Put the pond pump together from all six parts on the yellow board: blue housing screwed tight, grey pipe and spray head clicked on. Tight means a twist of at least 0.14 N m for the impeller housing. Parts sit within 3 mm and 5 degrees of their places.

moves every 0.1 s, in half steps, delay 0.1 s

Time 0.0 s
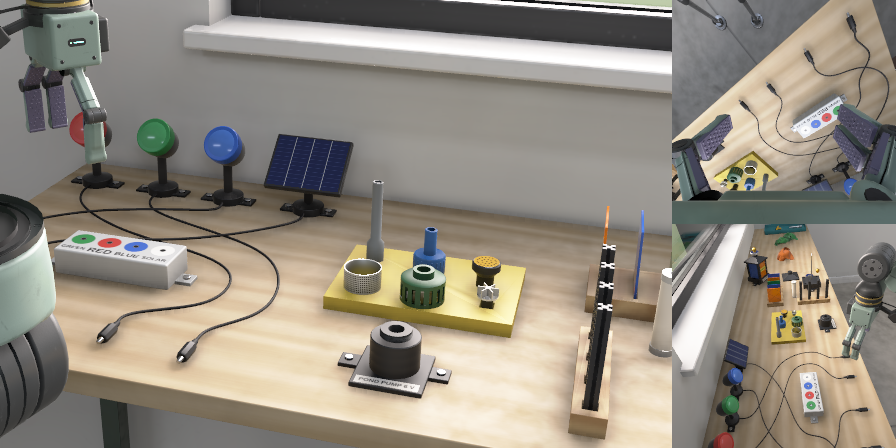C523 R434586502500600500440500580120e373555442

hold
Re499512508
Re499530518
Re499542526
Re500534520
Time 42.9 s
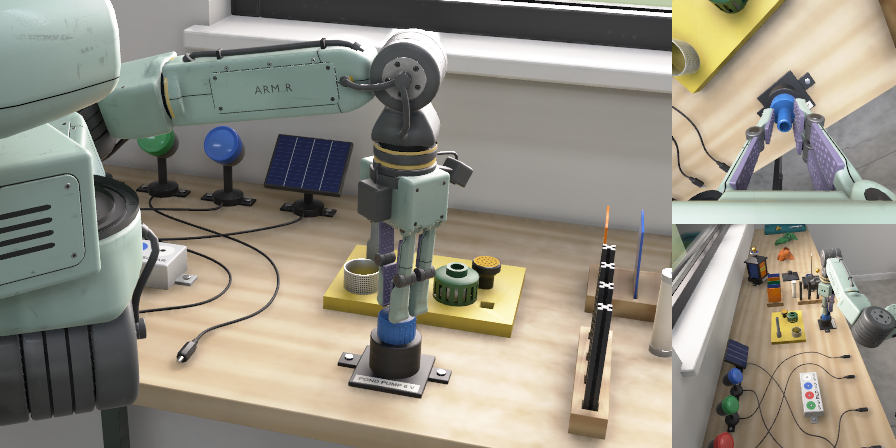C523 R523619481500600500557500418024e435575491

R500478500500482500500e500468493
R498460507500464500500e495436484
R496448518500446500500e491430479
R493450533500436500500e491446482
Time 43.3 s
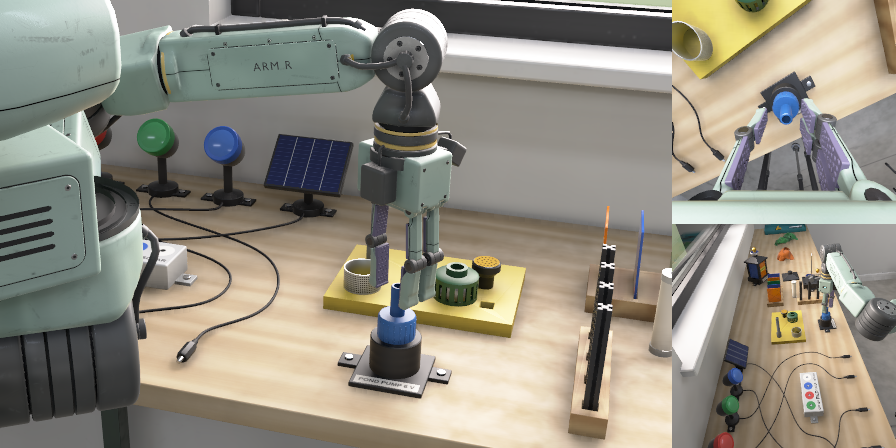C523 R523613482500600501572500431047e434568490

R490460550500430500500
R486476568500432500500e492494496
R483494583500432500500e492504499
R482512592500430500500e493500498
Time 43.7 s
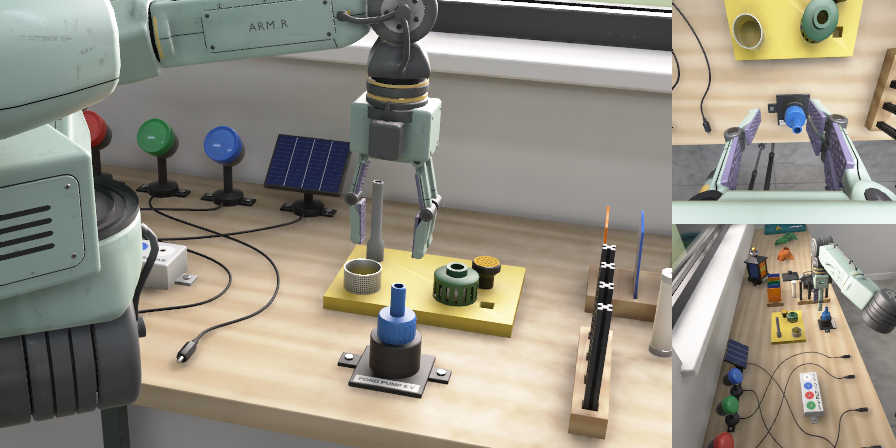C523 R520606495500600500597500476059e432561487

R482524589500432500500e493500498
R481538585502432499500e497508502
R484550578503432500500e499516506
R487554562503436500500e502516506
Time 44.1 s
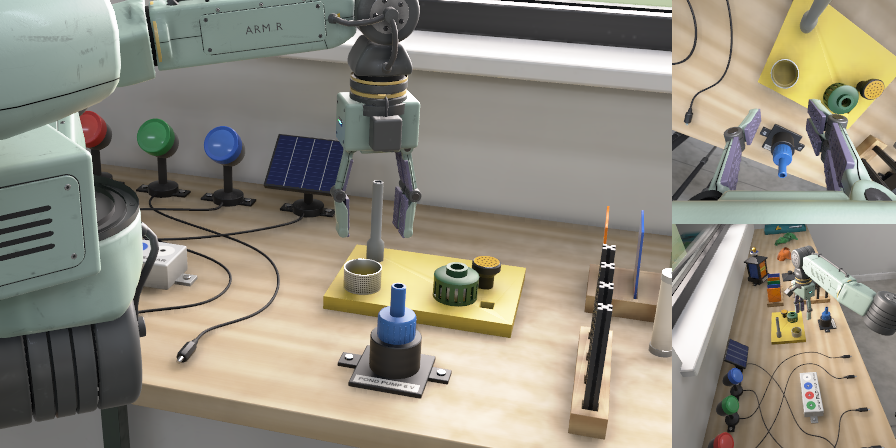C523 R516612514500600500596500528059e431562487

R493552543502442499500e501514504
R495544524502454499500e500510503
R498534511500472500500
R500520503500488500500
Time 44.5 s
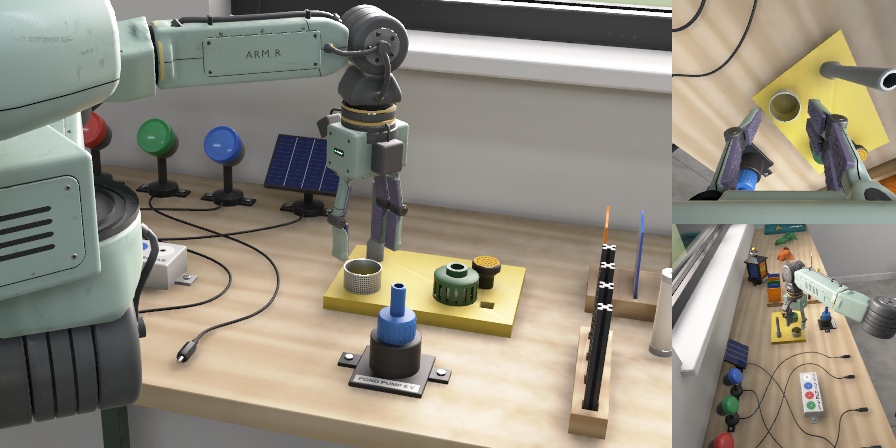C523 R515623522500600500578500563059e432565488

R500508500
hold
hold
R502508499
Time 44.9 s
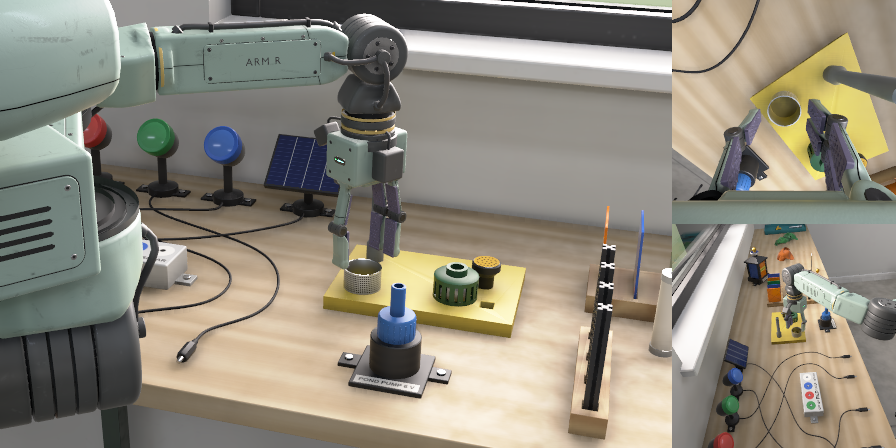C523 R515624522500600500576500565059e432566488

R502516499
R502522499
R500524500502498499500
R500522500
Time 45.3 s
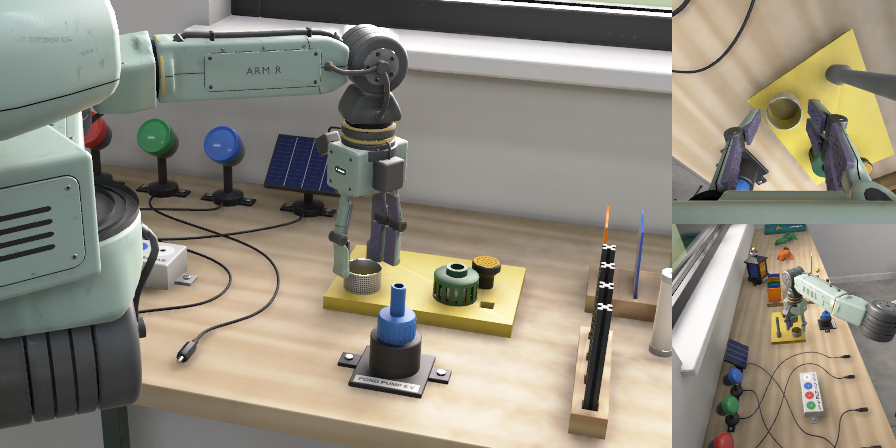C523 R515628522500600500576500565059e431567489

R500516500500500500500
R500510500
R500506500
hold
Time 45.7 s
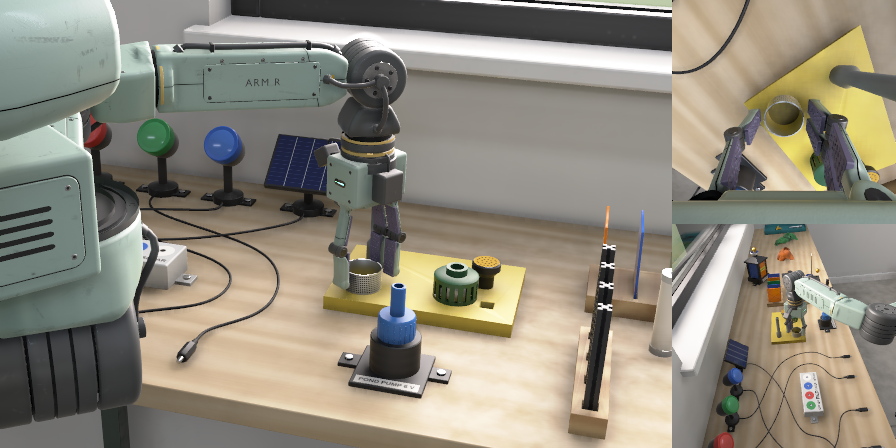C523 R515631522500600500575500566059e431570489

hold
hold
R500500500500500500486
hold
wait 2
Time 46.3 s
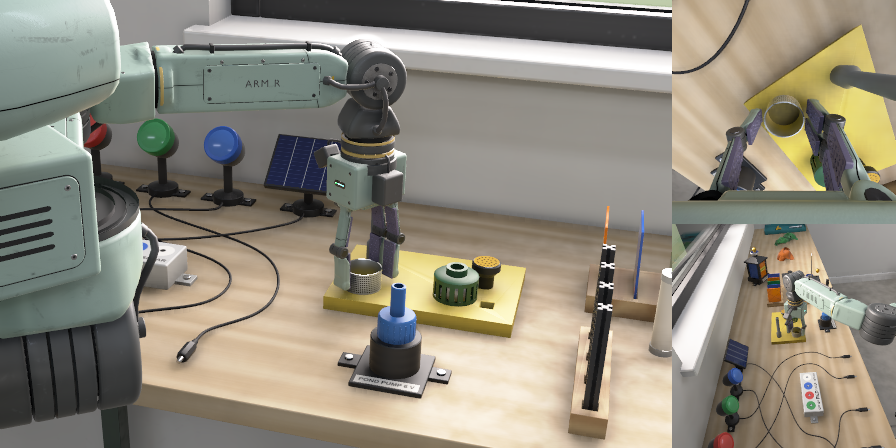C523 R515631522500600500575500566053e431570489

hold
hold
R502492499
R501480494e502482496
R504462479
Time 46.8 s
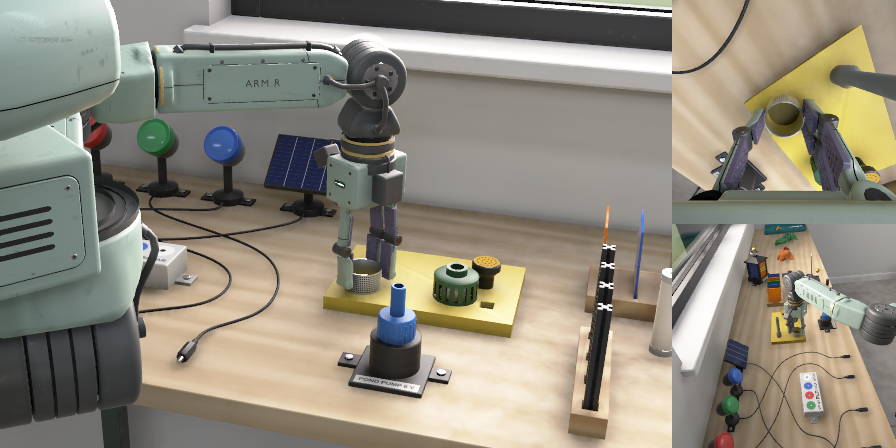C523 R515631522500600500575500566046e431570489

R507446457
R513436438
R515434424e499456486
R517436417e504454485
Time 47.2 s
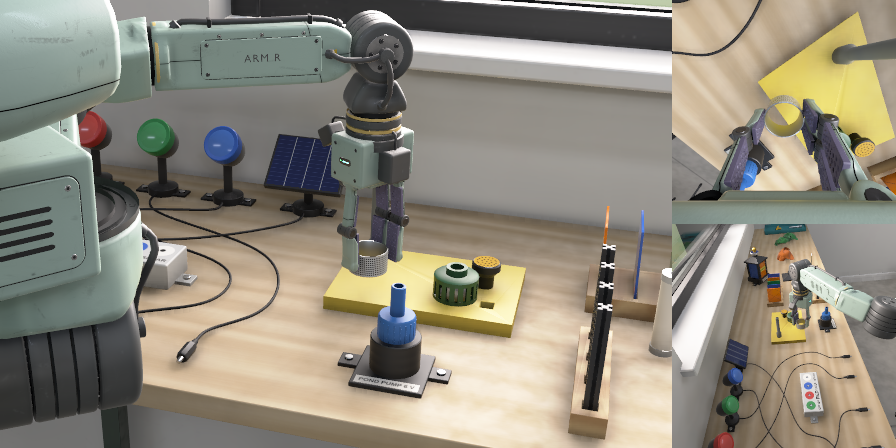C523 R517620514500600501575499566046e430563487

R520442410e508476494
R519454413e512500503
R519466415
R514484429
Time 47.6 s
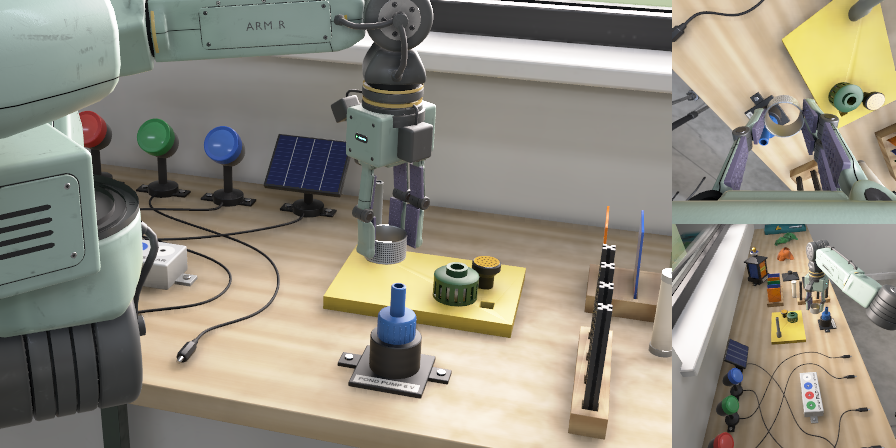C523 R521607495500600501575499566046e431557485

R512504443
R509526463
R504544479e504510505
R501546492
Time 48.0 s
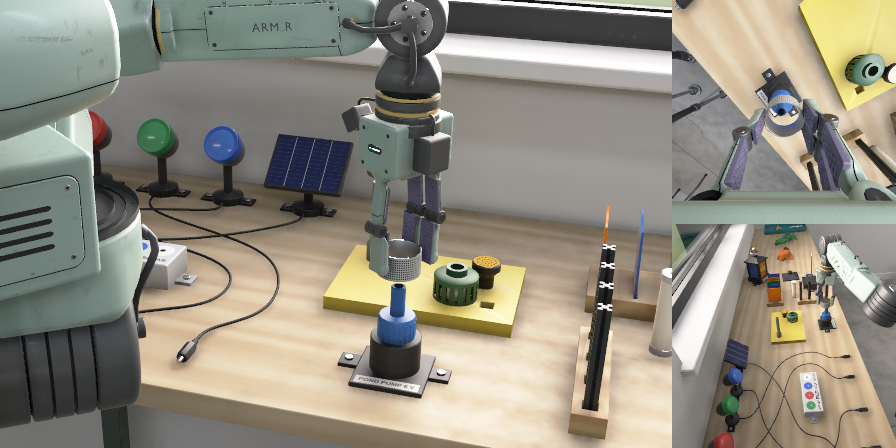C523 R523608482500600501575499566046e434557486

R499538498
R500524500
hold
R500502500
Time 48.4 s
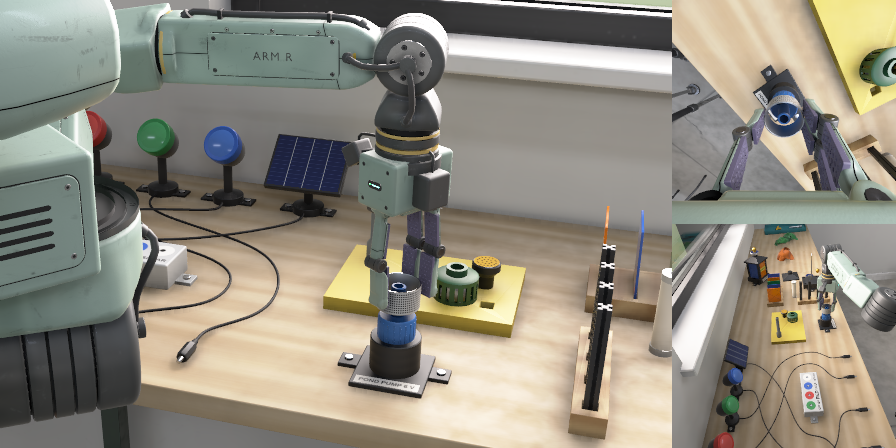C523 R523616481500600500575500566046e433560487

hold
hold
R500504500
R498508501
R500510500
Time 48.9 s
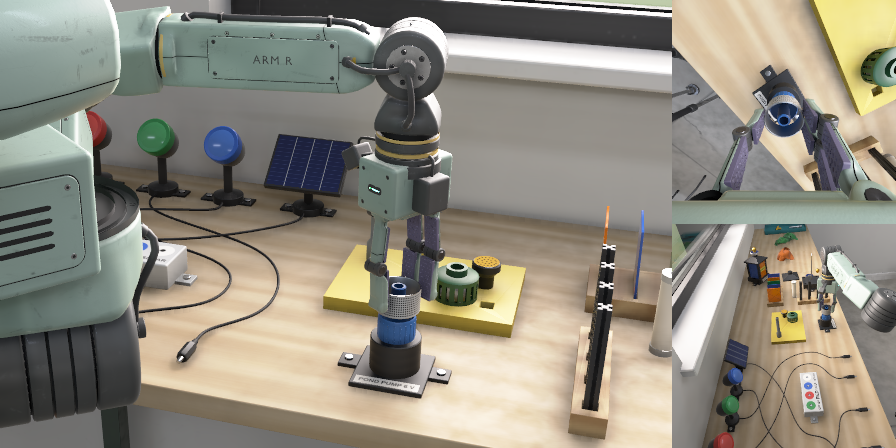C523 R523617481500600500575500566046e433560487

R500510500
R500510500
R500510500
R500514500
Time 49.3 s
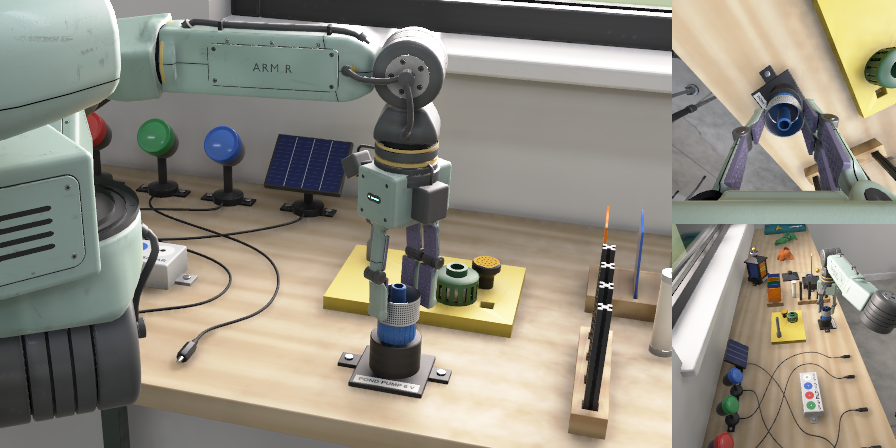C523 R523619481500600500575500566046e433562488

R500518500e500502500
R500520500
R500518500
R500516500
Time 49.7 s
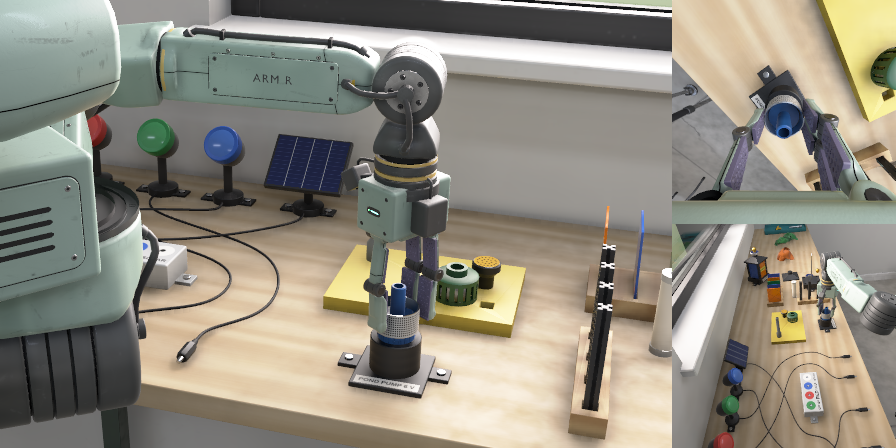C523 R523623481500600500575500566046e433563488

R500512500
hold
hold
R500502500500500500510
hold
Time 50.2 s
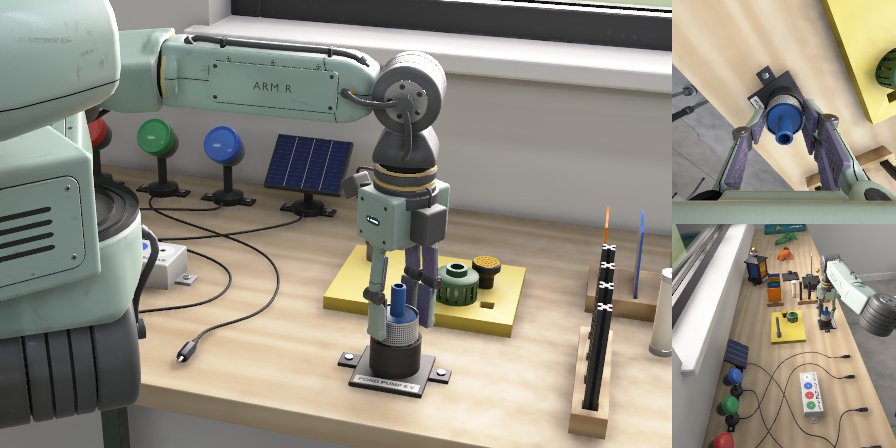C523 R523625481500600500575500566046e433564488

hold
hold
R500496500500498500510
R500482500500492500500
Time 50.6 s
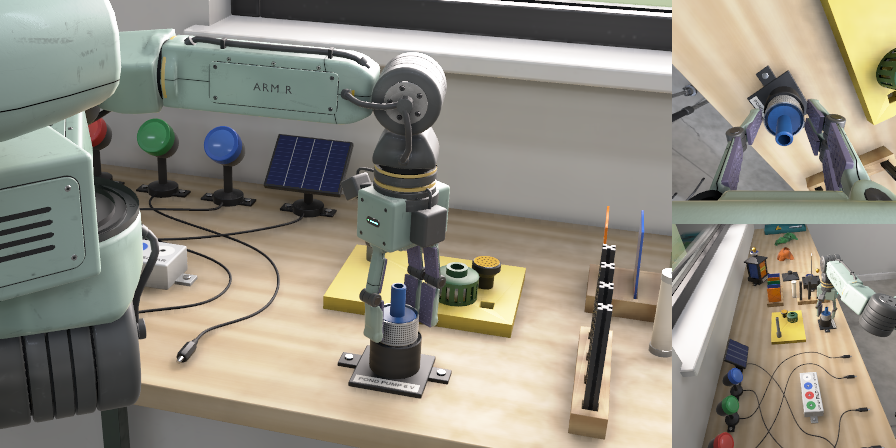C523 R523625481500600500575500566056e433564488

R500466500500482500500
R501448504500468500500e502466489
R506434511500456500500e507472492
R513440523500452500500e516490501
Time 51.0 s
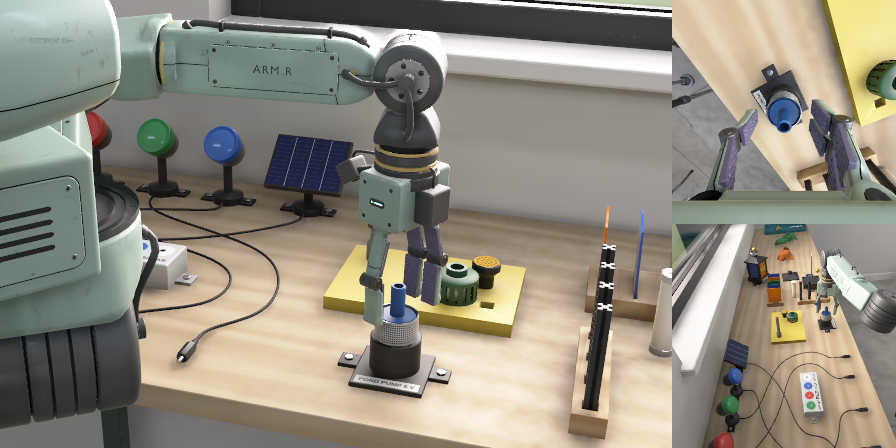C523 R523618481500600500565500576067e433560487

R522454539500450500500
R532474556500450500500
R540490570500452500500
R543508580500452500500e550496507
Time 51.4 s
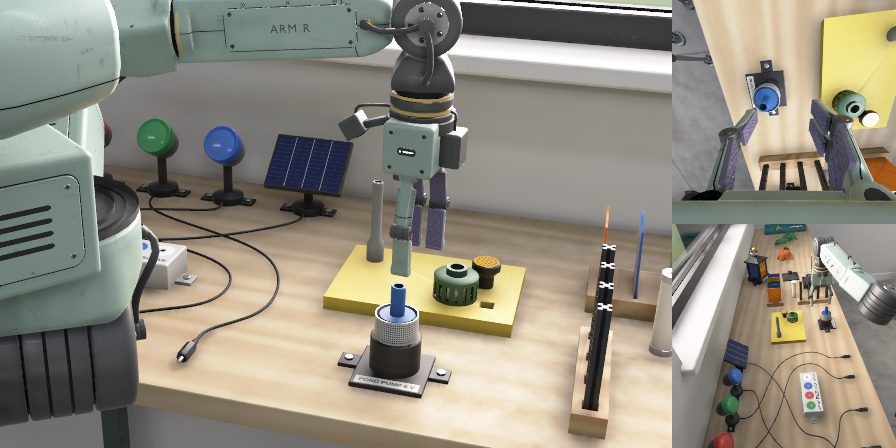C523 R528608490500600500533500594067e438557487

R546522583500452500500e553502507
R543532580502452499500e553512510
R541540574502450499500e551518511
R532542559503456500500e542518509
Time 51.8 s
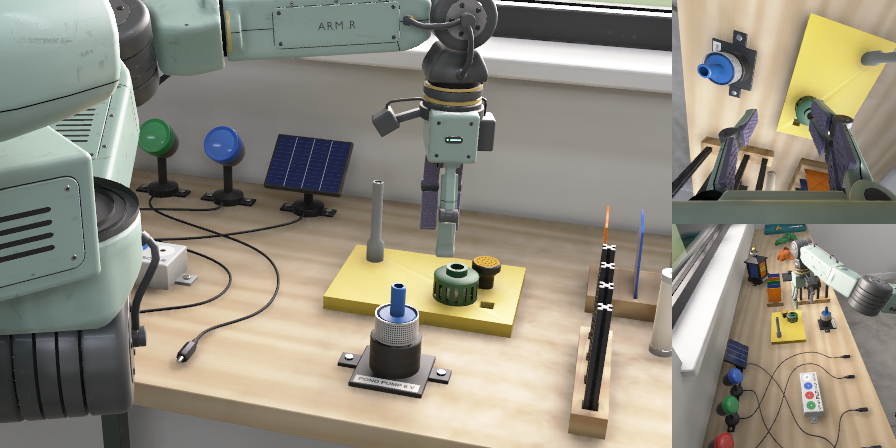C523 R538611507500600499496501600067e450558489

R524542545503460500500e532516506
R516536528502472499500
R507526512502486499500
R501514504
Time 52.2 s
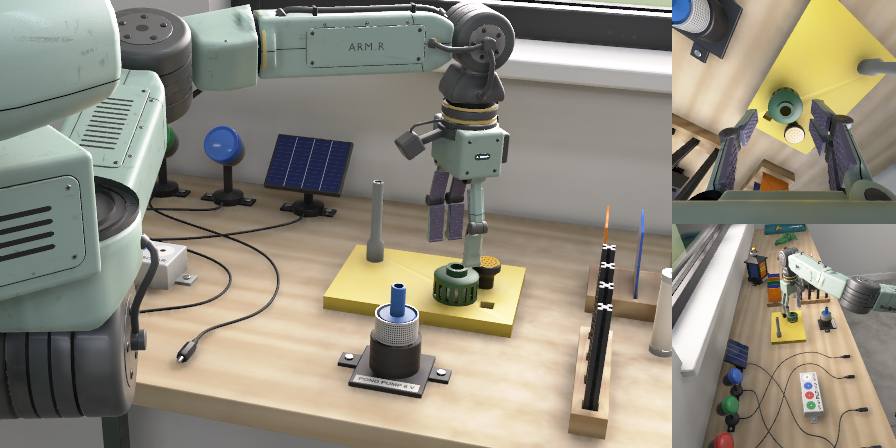C523 R543620517499600499468501595067e458562490

R500506500502498499500
hold
hold
R500510500
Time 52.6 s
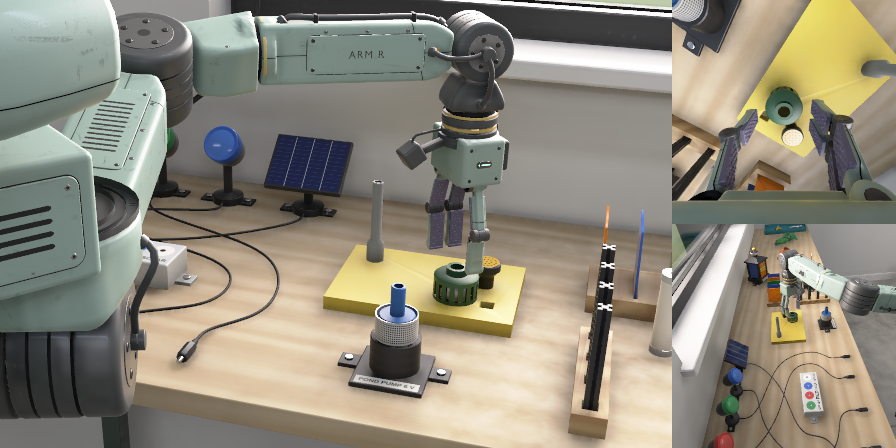C523 R544622517500600500465500594067e457562491

R498520501
R497530500
R499536498
R500530500
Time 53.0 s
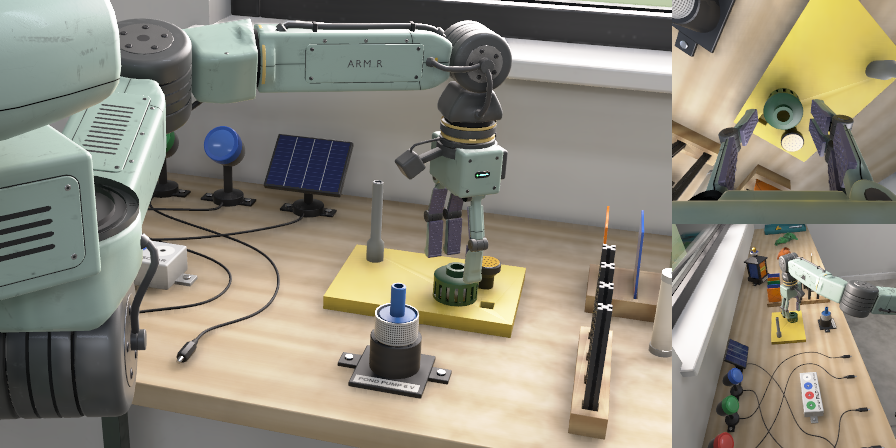C523 R543626517500600500465500594067e457565491

R501520502
R500512500
R500508500
R500504500
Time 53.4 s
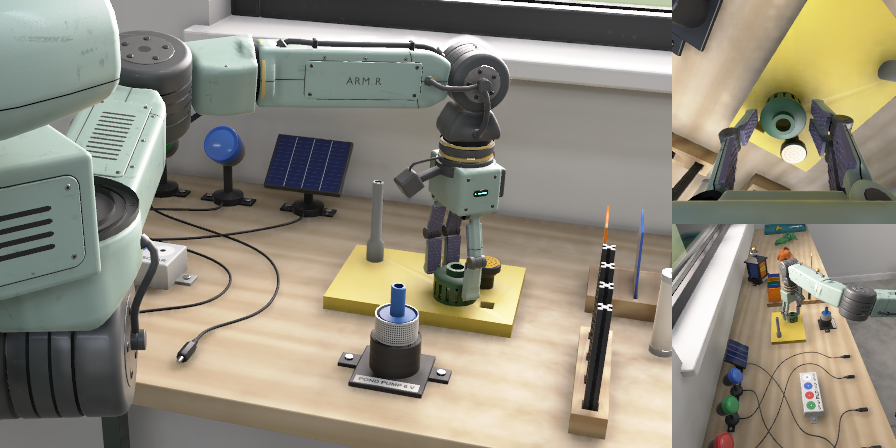C523 R543630517500600500465500594067e457567492

hold
hold
R500500500500500500481
hold
hold
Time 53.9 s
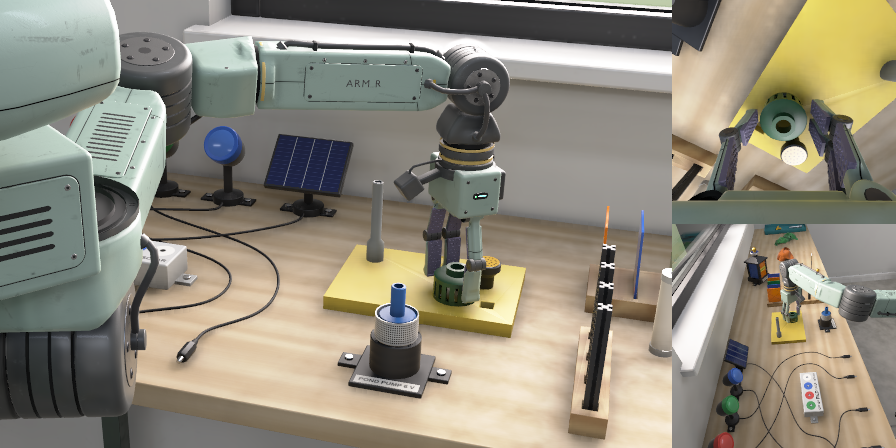C523 R543631517500600500465500594064e457568492

hold
hold
hold
R500500500500500500493
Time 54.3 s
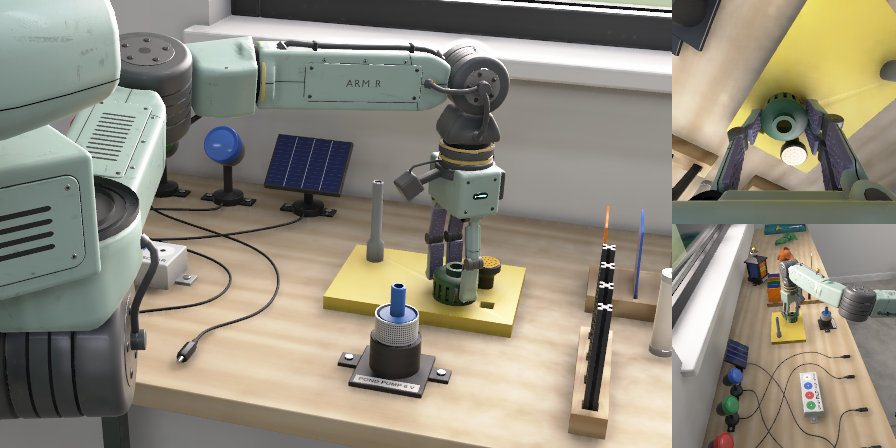C523 R543631517500600500465500594053e457568492

R500500500500500500504
R499490498
R500476497e499484496
R494454489e494470492
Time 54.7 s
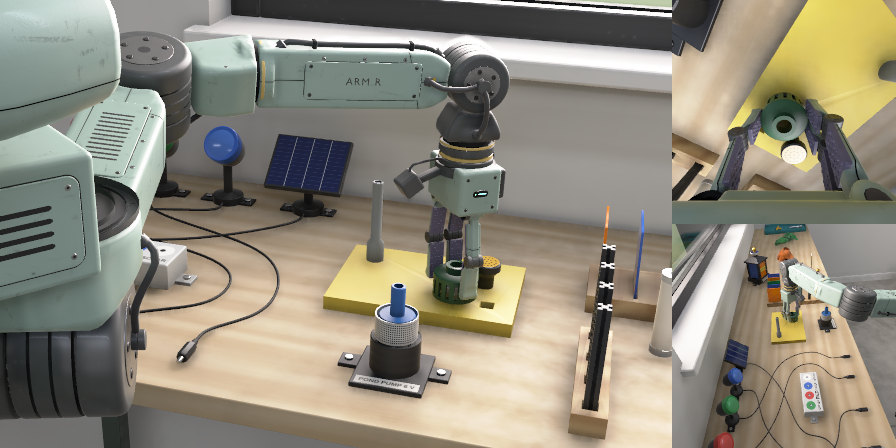C523 R543630517500600500465500594053e457567492

R485436474e483460488
R475430454e468462487
R466434438e457484493
R460442427e451488492
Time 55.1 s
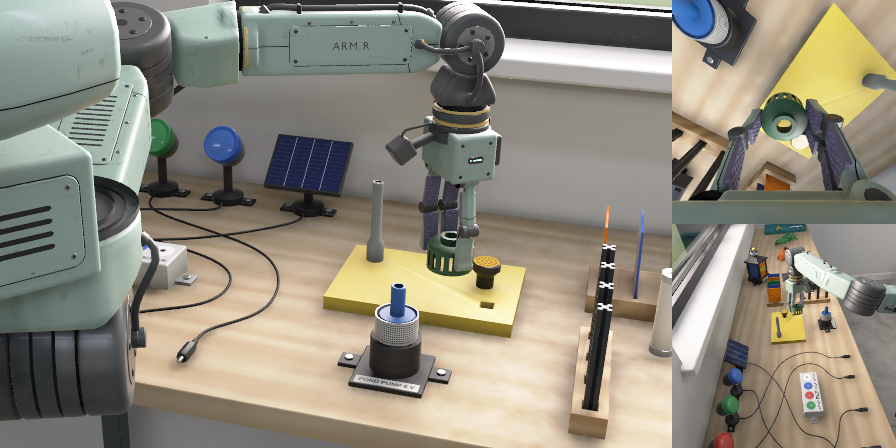C523 R539616510500600501465499594053e453560490

R456454423e450482487
R455464421e452476483
R454474417e454484485
R459490426e460512497
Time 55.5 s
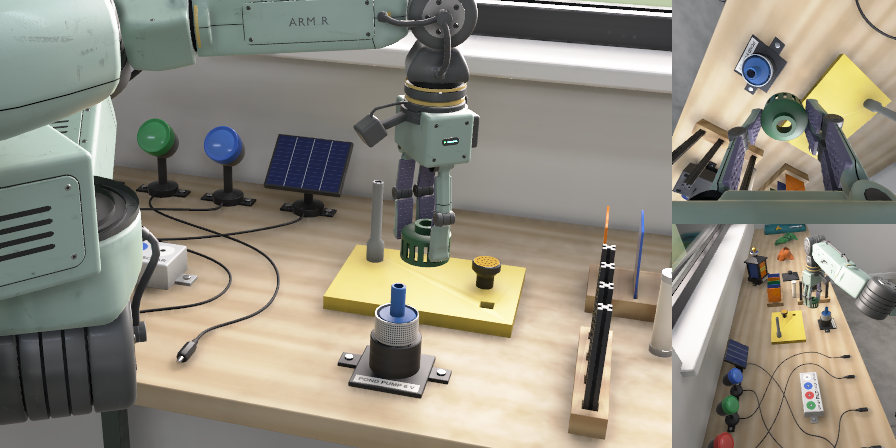C523 R530607493500600501465499594053e441556487

R468504441e471526505
R477518460
R489530478
R496536491
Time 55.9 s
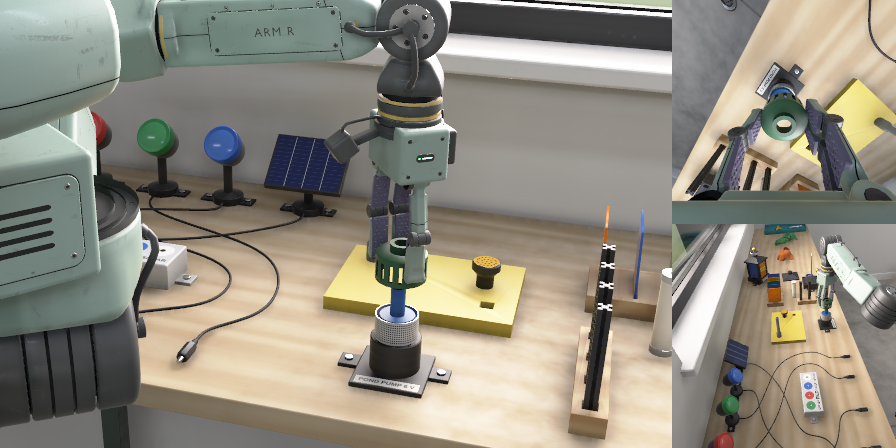C523 R523608482500600501465499594053e434558487

R499534496
R499522498
R500510500
hold
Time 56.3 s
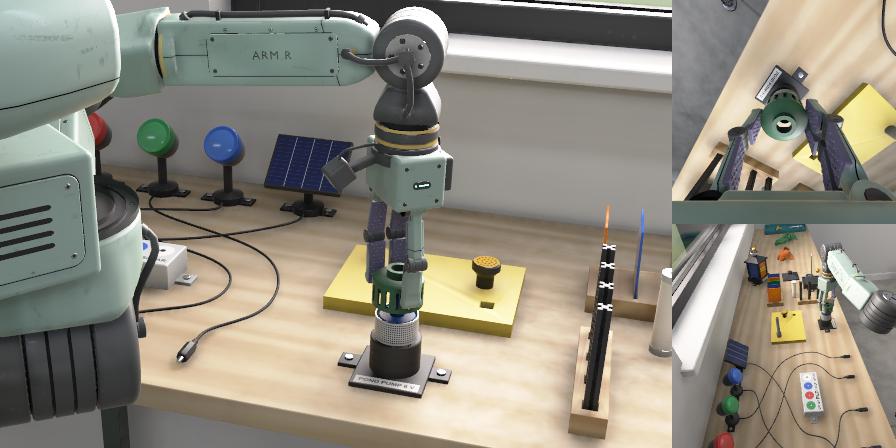C523 R523614481500600500465500594053e433562488

hold
R501504502
R501508502
R501510502
R500510500
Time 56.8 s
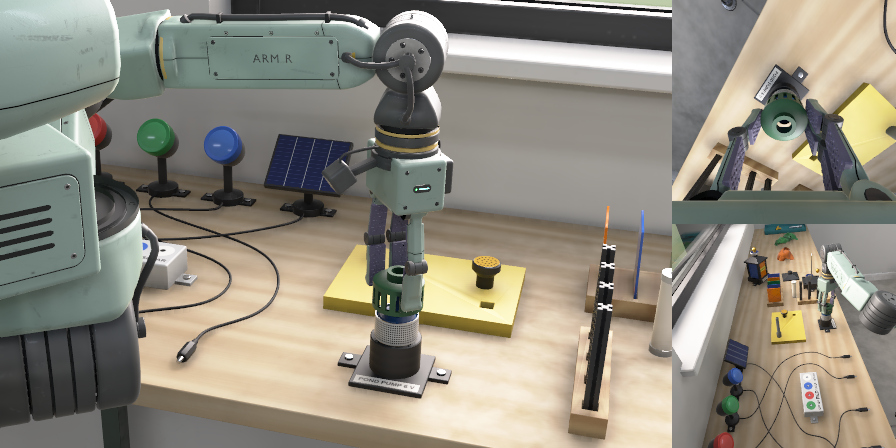C523 R523615481500600500465500594053e434562488

R500510500
R500510500
R500514500
R500518500e497502500
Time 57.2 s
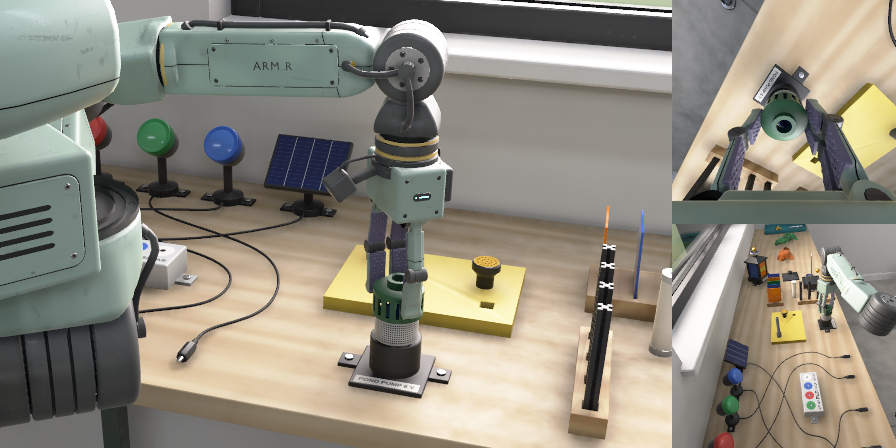C523 R523617481500600500465500594053e434564488

R500520500
R500520500
R500518500
R500518500
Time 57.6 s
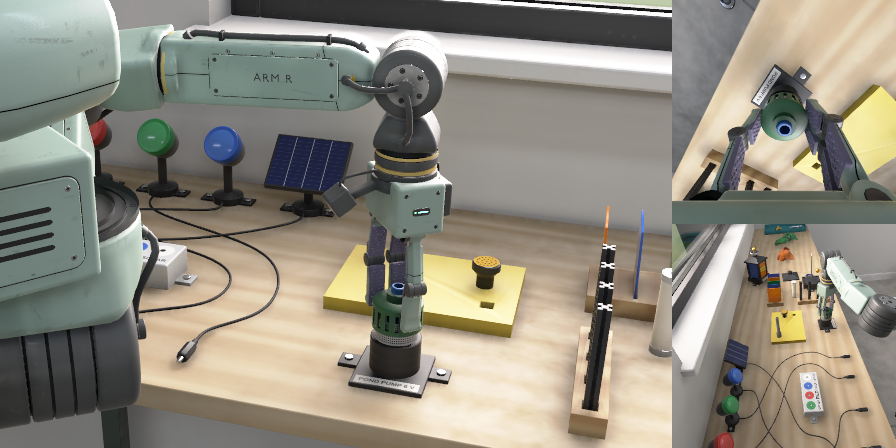C523 R523622481500600500465500594053e433565489

R500512500
R500506500
hold
hold
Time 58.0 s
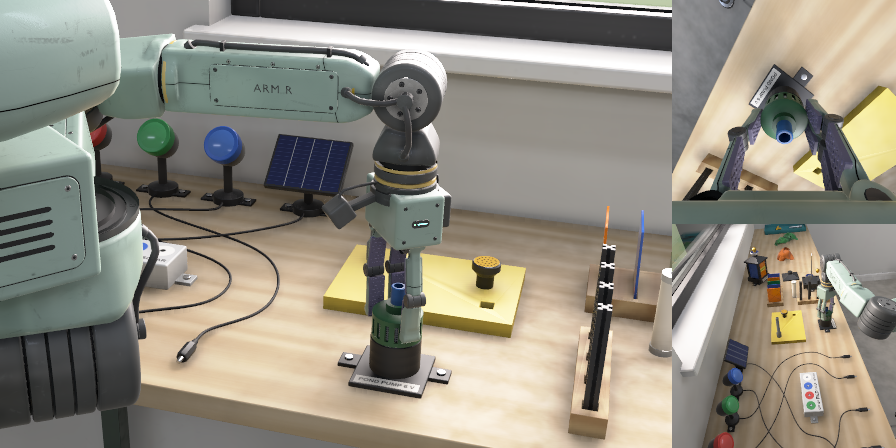C523 R523624481500600500465500594053e433566489

R500500500500500500511
hold
hold
hold
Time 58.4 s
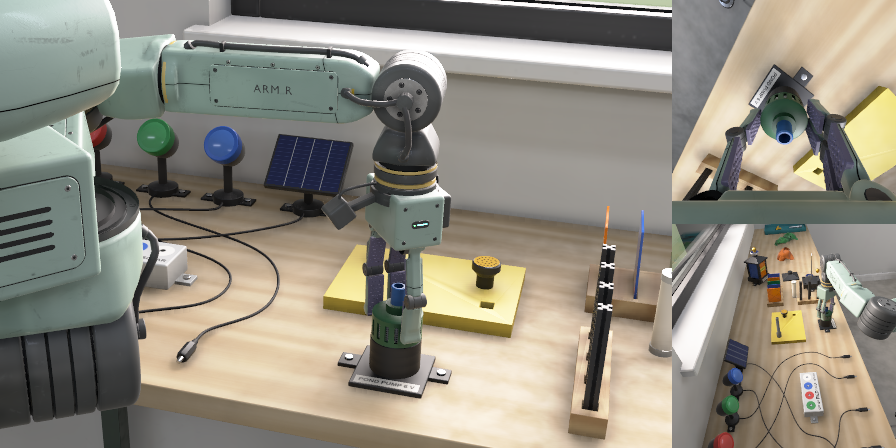C523 R523625481500600500465500594060e433566489

R500498500
R500486500
R500468500
R499446506e501472492
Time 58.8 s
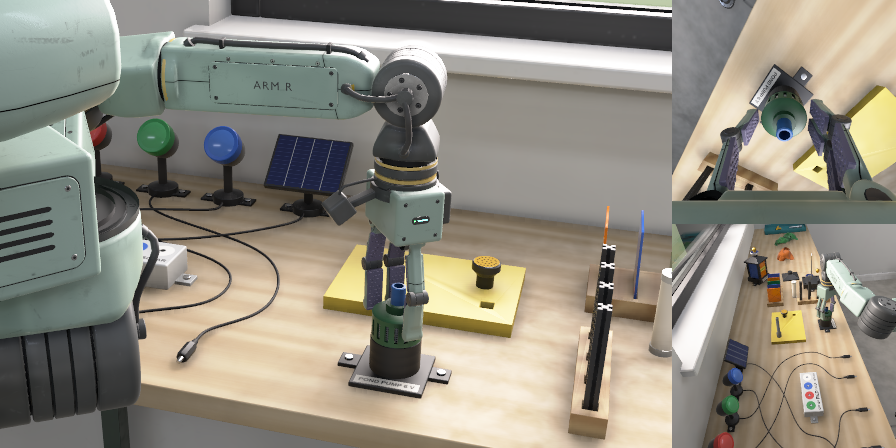C523 R523622481500600500465500594064e433566489

R498432514500500500464e500468490
R499424531e503470490
R497428550e504476492
R496436568e506482495
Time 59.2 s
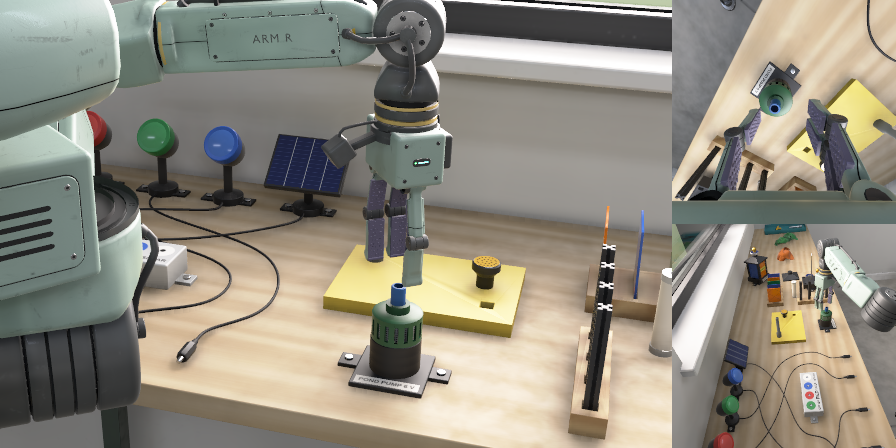C523 R523608486500600500465500594055e433560487

R494444582e510486497
R494456588e516490501
R495466592e520494503
R495474596e524498505
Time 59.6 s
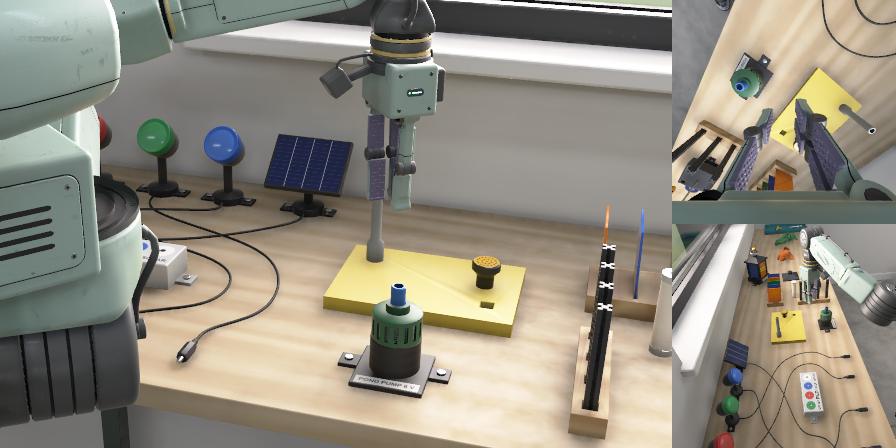C523 R522596504500600499465501594028e435557486

R495482599e529500505
R495490599e533504507
R494500598e537508509
R495514592e537512509
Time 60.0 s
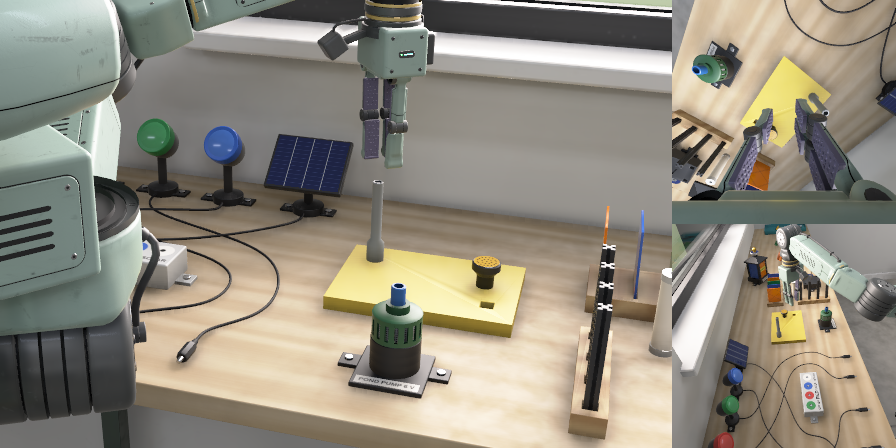C523 R521592525500600499465501594028e442557488

R496526581e533518510
R497536562e523522510
R497542540e509522508
R499538521e502516506
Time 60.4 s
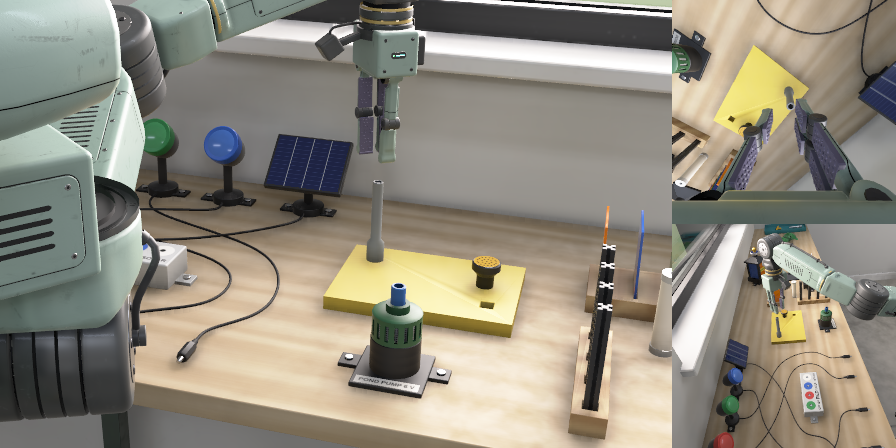C523 R520598541500600499465501594028e449561490

R502528509
R501514502
hold
R500502500
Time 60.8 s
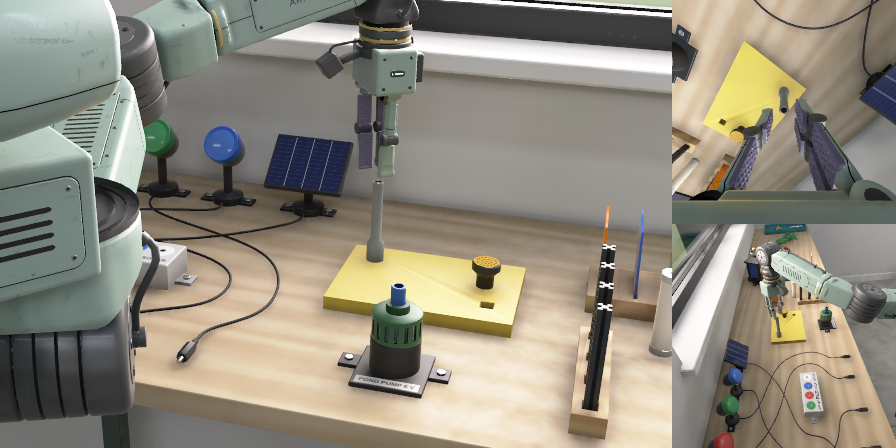C523 R520603543500600500465500594028e449563491

hold
hold
hold
R499512498
R499526498
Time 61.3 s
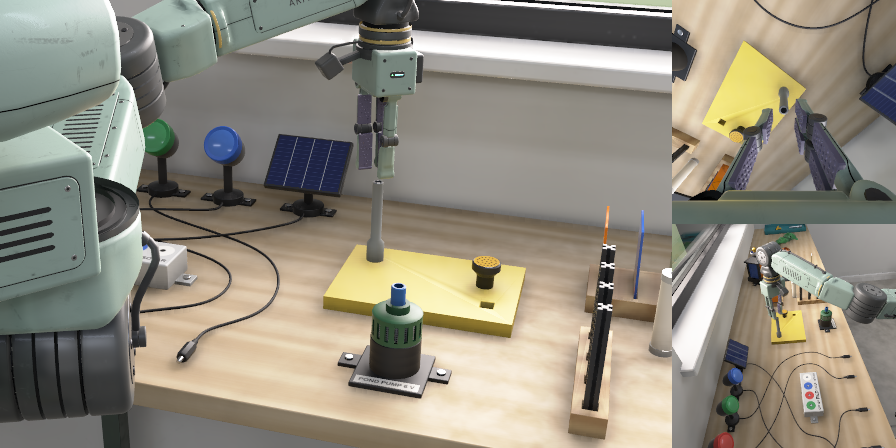C523 R520603543500600500465500594028e449564491

R498538501
R500544500
R500548500
R500548500e491518504
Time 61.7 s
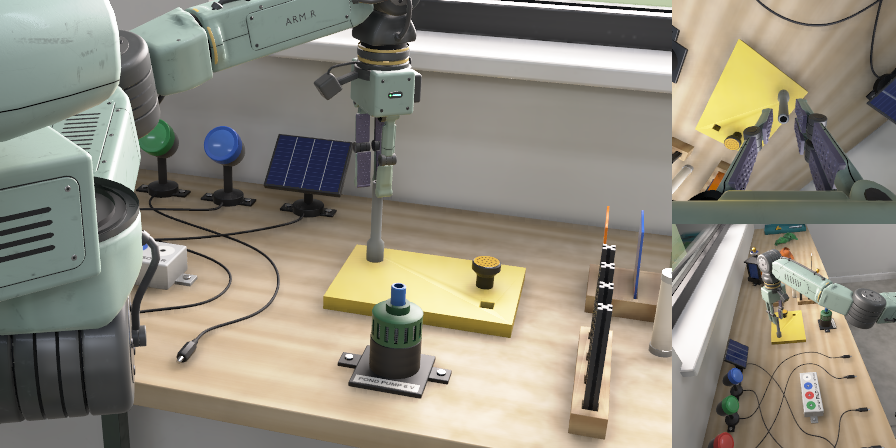C523 R520611542500600500465500594028e447568492

R499548498
R500546500
R500536500
R500522500
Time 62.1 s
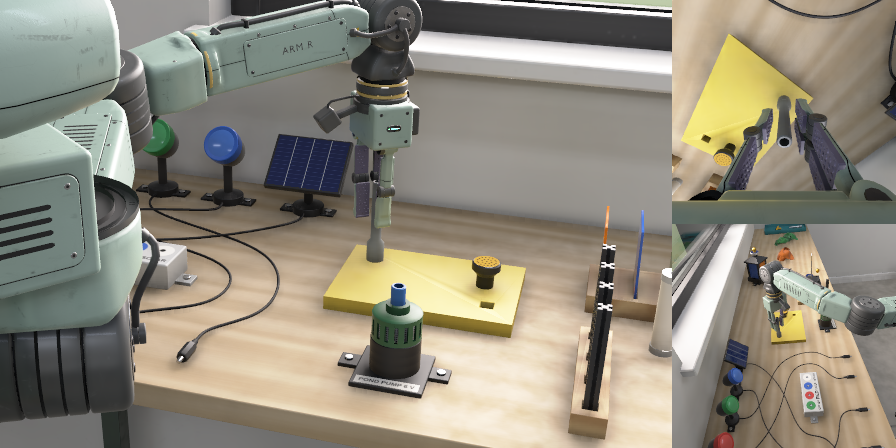C523 R520621542500600500465500594028e445572493

R500512500
R500508500
hold
hold
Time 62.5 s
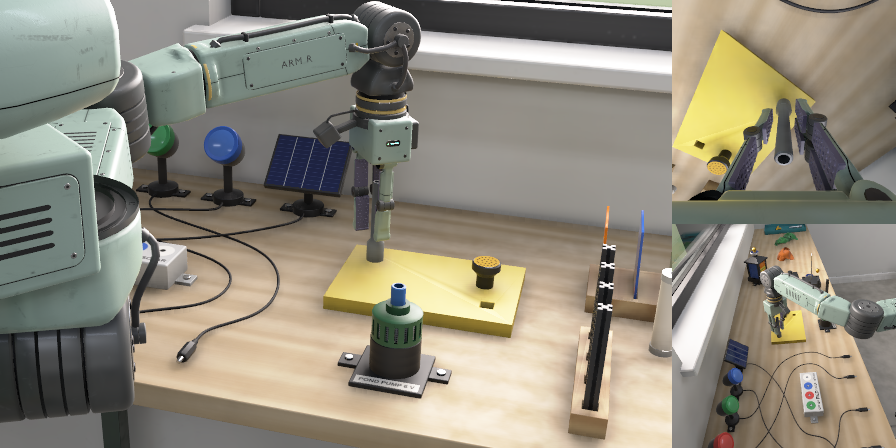C523 R520625542500600500465500594028e445574493

hold
R500500500500500500478
hold
hold
hold
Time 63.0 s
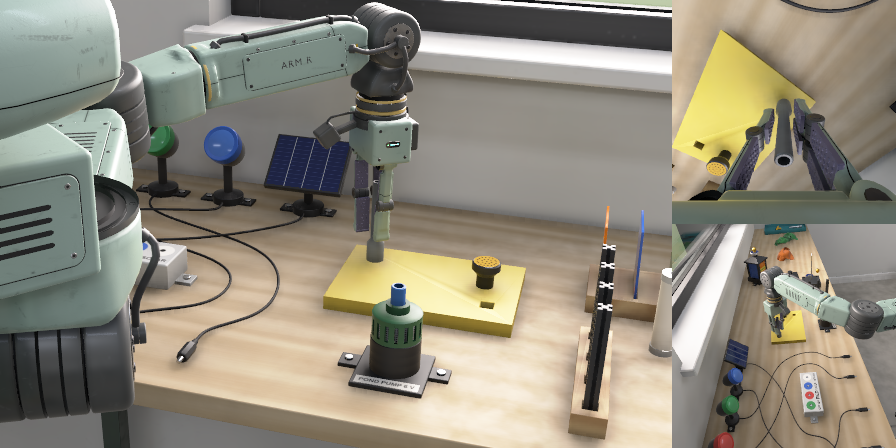C523 R520625542500600500465500594021e445575493

hold
hold
hold
hold
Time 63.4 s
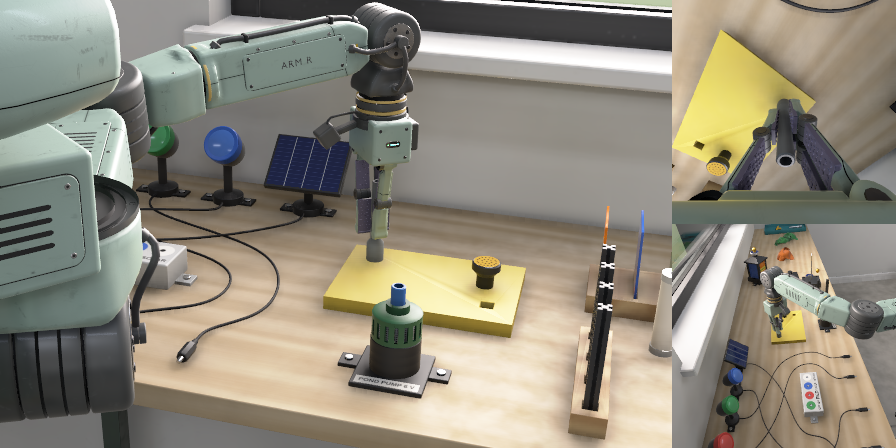C523 R520625542500600500465500594012e445575493

hold
hold
R500492500
R500478500
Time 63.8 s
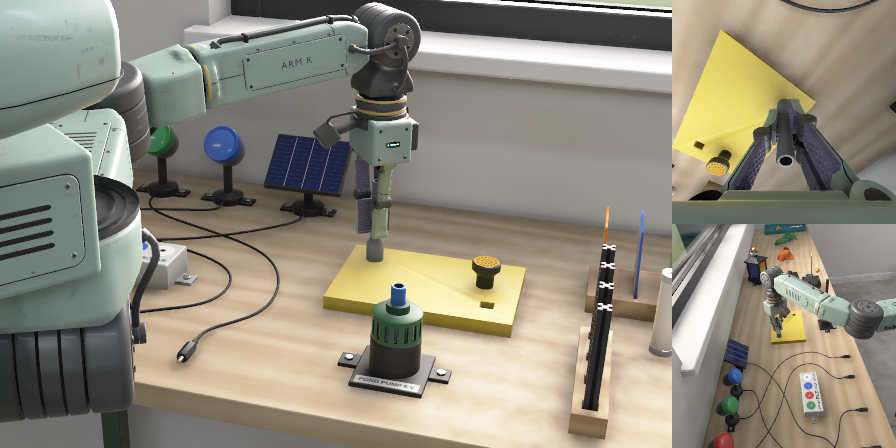C523 R520625542500600500465500594011e445575493

R500468497
R501466492e502478496
R502464476e492474493
R502462453e481476492
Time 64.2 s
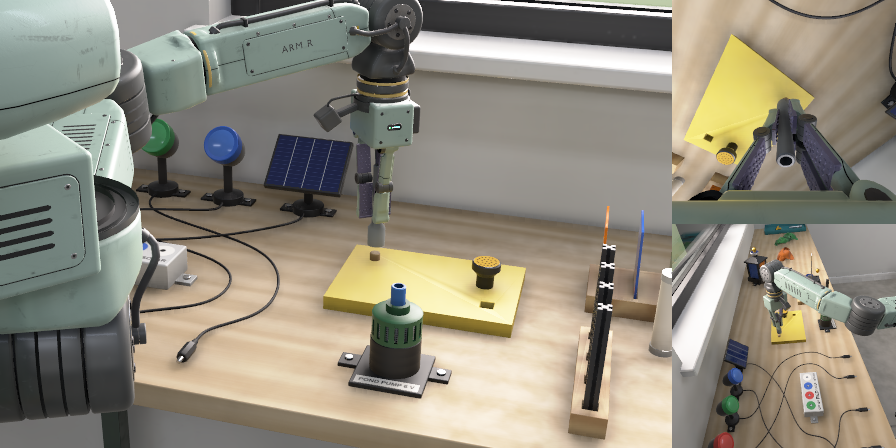C523 R520618541500600500465500594011e445572492

R505460431e474474489
R504462419
R505464411
R505466408
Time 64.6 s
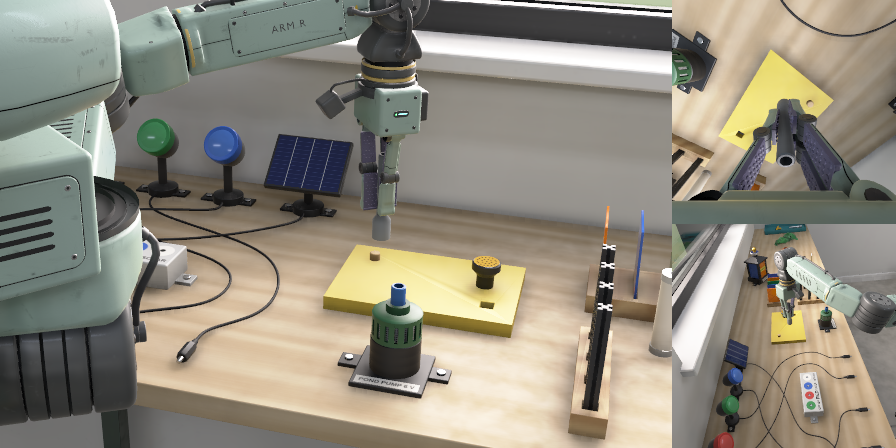C523 R521609526500600501465499594011e440566490

R506466405e482476489
R505470408e486474488
R505472408e489476488
R507474407e496478491
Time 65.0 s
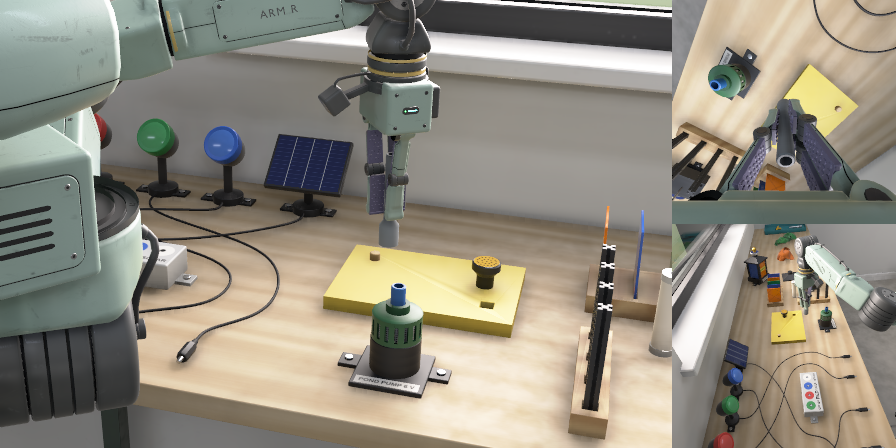C523 R522603505500600501465499594011e435561488

R507478410e498478491
R504484419e500482493
R503492435e501488494
R505500451
